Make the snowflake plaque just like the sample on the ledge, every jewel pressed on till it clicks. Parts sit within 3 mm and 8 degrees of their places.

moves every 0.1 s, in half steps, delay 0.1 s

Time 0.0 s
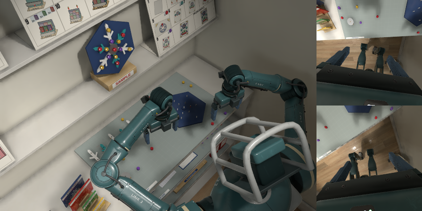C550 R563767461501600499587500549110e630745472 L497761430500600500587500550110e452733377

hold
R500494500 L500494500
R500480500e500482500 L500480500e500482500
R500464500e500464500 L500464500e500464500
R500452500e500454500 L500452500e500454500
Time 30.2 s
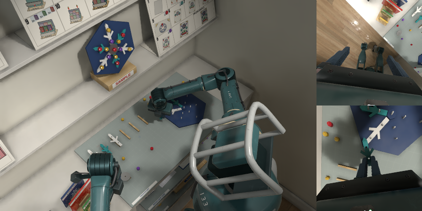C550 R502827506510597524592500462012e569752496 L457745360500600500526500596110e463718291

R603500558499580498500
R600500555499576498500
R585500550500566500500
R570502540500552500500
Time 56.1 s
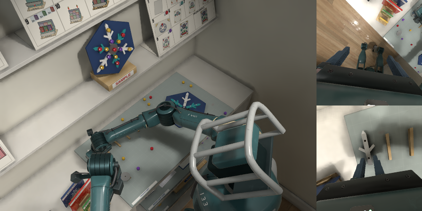C550 R425835447482597518569500572024e504767462 L457745360500600500526500596110e463718291

hold
hold
R500500500498500501476
hold
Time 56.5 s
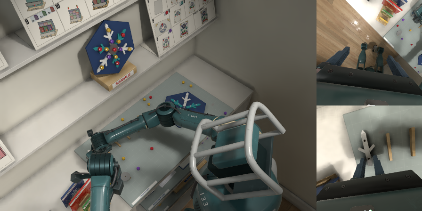C550 R425836447482597518569500572024e504767461 L457745360500600500526500596110e463718291

hold
hold
hold
hold
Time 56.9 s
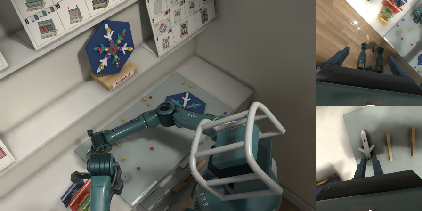C550 R425836447482597517569501572016e504767462 L457745360500600500526500596110e463718291

hold
hold
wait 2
R500484500
R503470501
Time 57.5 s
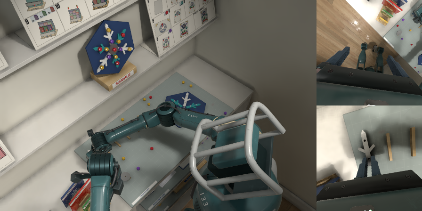C550 R425836447482597517569500572012e504767462 L457745360500600500526500596110e463718291

R510460506500492500500
R524464516502480499500e526478540
R550476533500458500500e555478570
R579490551500436500500
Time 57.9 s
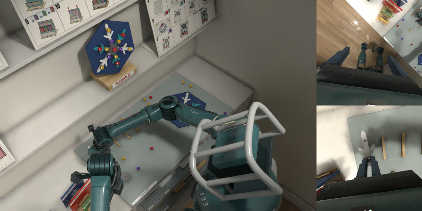C550 R428828449479597516561500579012e507764467 L457745360500600500526500596110e463718291

R596498562500422500500
R603502565502416499500
R606502565501414497500
R604502566499414498500
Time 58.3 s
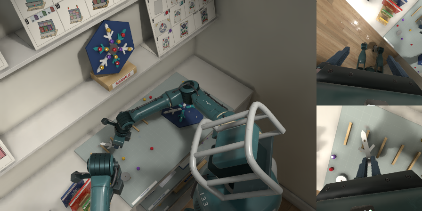C550 R448827462474597503509500600012e528761486 L457745360500600500526500596110e463718291

R604502566500414500500
R604502566500416500500
R603500565502416499500
R604500566502414499500
